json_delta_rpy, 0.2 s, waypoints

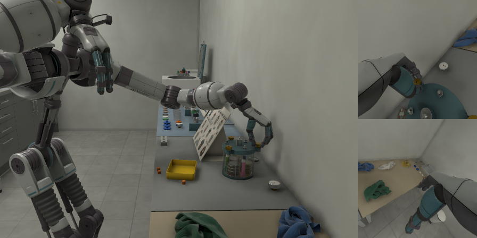R 459 -387 1298, -1 1 -100, 75 -66 -1, 119, tips 21 -14 152, 30 130 154, 6 130 155. L 889 260 967, 0 2 -100, -100 -1 0, 18, tips 22 -40 153, 34 -77 154, 8 -79 154. Base. Camera 953 -1176 1417, -29 93 -24, 95 30 1

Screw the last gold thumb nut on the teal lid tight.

{"right": {"position": {"x": 0.5, "y": 0.4, "z": 0.2}, "rotation": {"roll": -0.1, "pitch": 0.0, "yaw": 0.0}, "thumb": {"thumb_x": -0.1, "thumb_y": 0.1, "thumb_z": 0.0}, "index": {"index_x": 0.0, "index_y": -0.1, "index_z": 0.0}, "middle": {"middle_x": -0.1, "middle_y": -0.1, "middle_z": 0.0}}, "left": {"position": {"x": 0.8, "y": 1.2, "z": 0.2}, "rotation": {"roll": -1.1, "pitch": -0.3, "yaw": -12.4}, "grip": 0.03, "thumb": {"thumb_x": -0.5, "thumb_y": -6.5, "thumb_z": -2.0}, "index": {"index_x": -0.5, "index_y": 2.5, "index_z": -0.5}, "middle": {"middle_x": 0.0, "middle_y": 3.0, "middle_z": -1.0}}}
